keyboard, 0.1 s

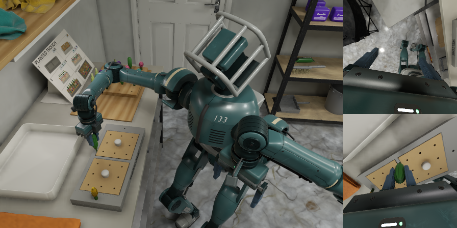R -312 821 759, 0 100 1, 43 -1 90, 25. L 182 608 397, 0 100 0, -70 0 71, 110. Base. Camera 960, 1 66 75, 100 -2 0

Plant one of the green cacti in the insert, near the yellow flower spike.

R> a1 f1 s24 x25
